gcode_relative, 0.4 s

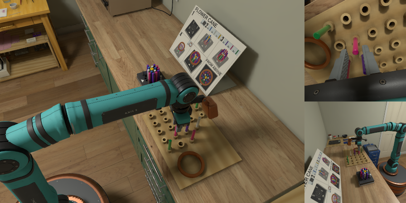R 664 101 101, 0 0 -100, 0 100 0, 28. Camera 444 -363 861, 15 62 -77, 97 -24 0

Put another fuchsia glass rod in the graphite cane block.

G91 G1 X-0.4 Y0.1 Z3.5 A0.0 B0.0 C0.0 S0.0
